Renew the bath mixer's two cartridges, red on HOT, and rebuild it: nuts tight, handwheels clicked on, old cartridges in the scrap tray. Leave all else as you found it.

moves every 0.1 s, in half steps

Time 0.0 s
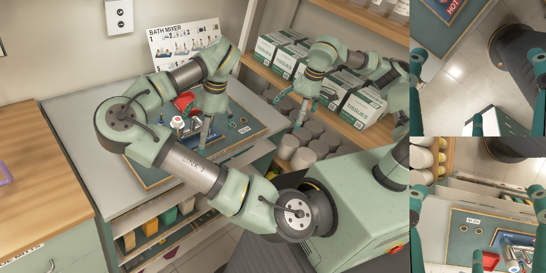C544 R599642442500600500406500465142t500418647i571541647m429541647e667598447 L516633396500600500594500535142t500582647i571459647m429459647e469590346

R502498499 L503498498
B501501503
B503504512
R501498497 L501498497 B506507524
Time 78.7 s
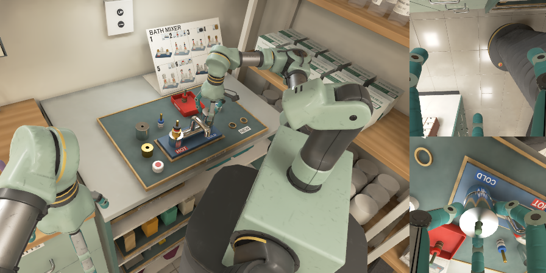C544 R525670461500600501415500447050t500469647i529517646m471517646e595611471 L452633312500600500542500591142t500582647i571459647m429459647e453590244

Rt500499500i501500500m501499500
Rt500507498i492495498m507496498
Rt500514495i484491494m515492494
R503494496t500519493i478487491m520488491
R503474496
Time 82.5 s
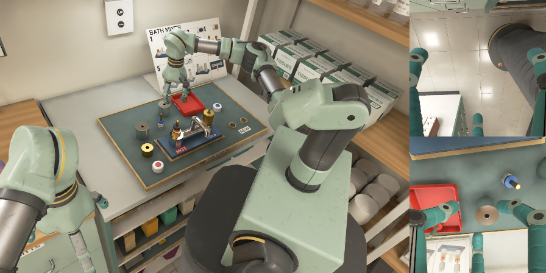C544 R490667480500600500400500498060t500462647i533519647m467519646e561609471 L452633312500600500542500591142t500582647i571459647m429459647e453590244

R655420412499494498500
R658440410499494498500
R653466413499494498500
R625512428
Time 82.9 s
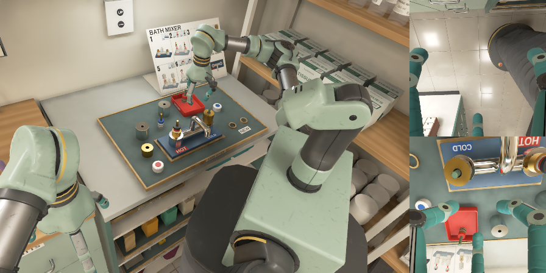C544 R510657469500600501400500495061t500462647i533519647m467519646e583606472 L452633312500600500542500591142t500582647i571459647m429459647e453590244

R588554449499496498500
R550578470499496498500
R524578485499494498500
R508556493
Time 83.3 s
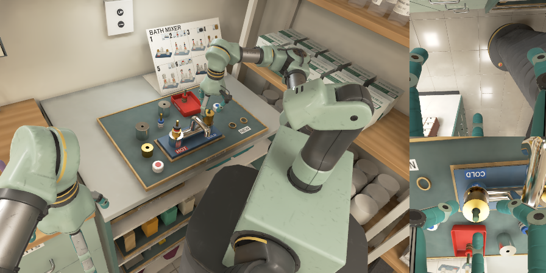C544 R524666461500600500400500493061t500461647i533519647m467519646e593611471 L452633312500600500542500591142t500582647i571459647m429459647e453590244

hold
hold
hold
R503498498
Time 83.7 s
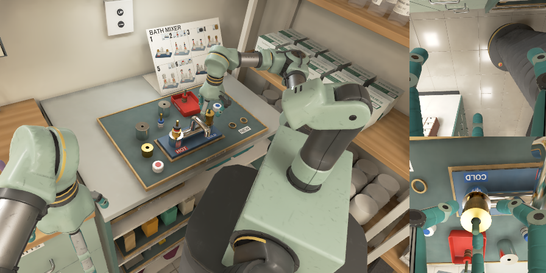C544 R524670461500600500400500491061t500461647i533519647m467519646e594613471 L452633312500600500542500591142t500582647i571459647m429459647e453590244

hold
Rt500504500i496498500m503498500
Rt500512500i489494500m510494500
R502496499500498500500t500512500m510494500
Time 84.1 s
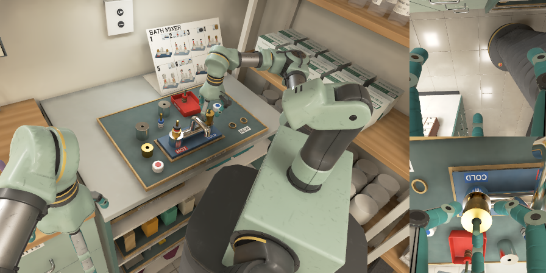C544 R524670461500600500400500491053t500466647i530517647m470517647e594613471 L452633312500600500542500591142t500582647i571459647m429459647e453590244

Rt500512500i489494500m510494500
Rt500503498i496497498m504498498
Rt500516493i481489490m518489490
R499498498t500530483i465480474m534480475
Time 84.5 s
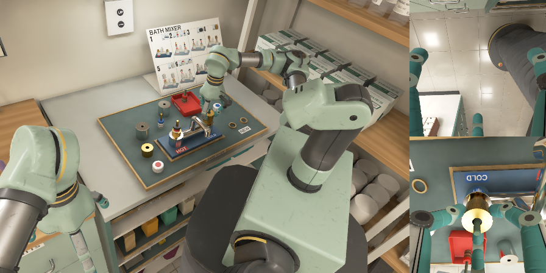C544 R524670461501600500400501491036t500473646i522513646m478513645e594613471 L452633312500600500542500591142t500582647i571459647m429459647e453590244

Rt500537476i458476463m541476464
R501496497500498500500i459476464m540476466
R501494497501484502500t500536477i459477465
R501494497501466502500t500535478
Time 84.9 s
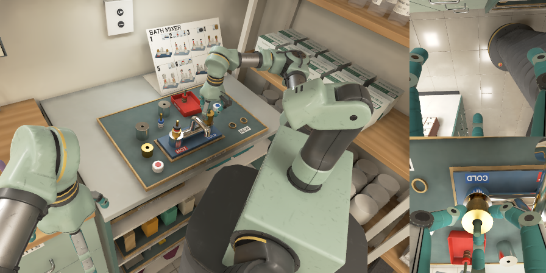C544 R525670461501600500401501487035t500474645i521513645m478513645e594613471 L452633312500600500542500591142t500582647i571459647m429459647e453590244

R501494497499438503500
R500494500501412502500
R500494500501382502500i463473467m542478466
R499494503501358502500e497490499
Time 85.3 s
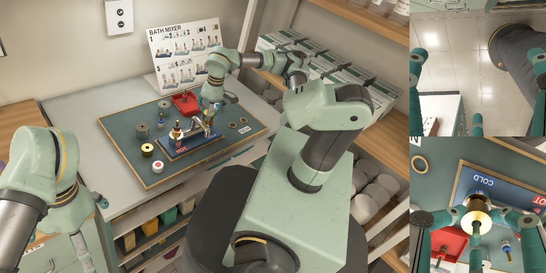C544 R525670460500600500415500447035t500474645i517516644m475510645e594613471 L452633312500600500542500591142t500582647i571459647m429459647e453590244

R499494503500340500500i467471468m545481466
R498494501500332500500m545480465
R498494501500330500500
R497494499500330500500i462473466m542477466
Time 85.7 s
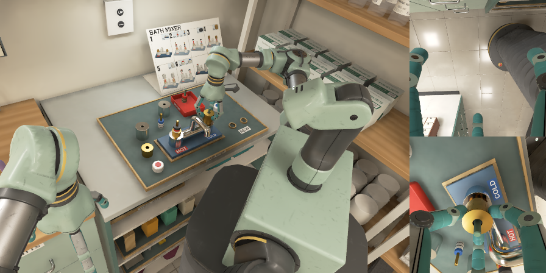C544 R525670461500600500483500401034t500475645i522512645m479514645e594612471 L452633312500600500542500591142t500582647i571459647m429459647e453590244

R499494498500330500500
R499494498501330502500e497488499
R499494498501330502500i460475465m539475467
R499494498501330502500
